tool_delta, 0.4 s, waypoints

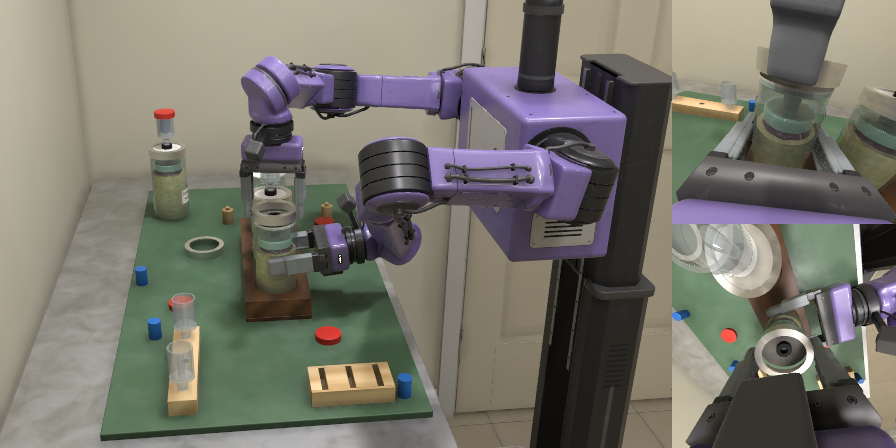R -98 545 1294, 0 100 0, 100 0 -5, 74. L -100 630 1294, -99 11 -13, -13 0 99, 74. Base. Camera 735, 0 40 92, 100 -1 0

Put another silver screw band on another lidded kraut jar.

R500500515500500500490 L500499499500500500490 B500500500
